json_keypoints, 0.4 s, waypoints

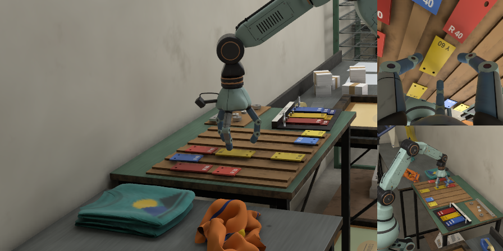R 470 180 49, -1 0 -100, 4 -100 0, 78, tips 0 -47 147, 41 24 147, -41 24 147. Base. Camera -177 1688 559, 45 -85 -27, -89 -45 -7
{"arm": {"points": [471.2, 180.7, 169.0, 468.6, 229.3, 48.7, 472.3, 131.0, 49.2], "thumb": [0.0, -47.2, 146.8], "index": [40.8, 23.6, 146.6], "middle": [-40.9, 23.6, 147.1]}, "base": [0.0, 0.0, 0.000]}

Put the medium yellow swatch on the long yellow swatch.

{"arm": {"points": [470.3, 180.0, 141.0, 467.2, 229.4, 21.1, 470.9, 131.1, 20.9], "thumb": [0.0, -46.9, 146.1], "index": [40.7, 23.4, 146.6], "middle": [-41.3, 23.9, 147.2]}, "base": [-0.1, -0.2, 0.000]}
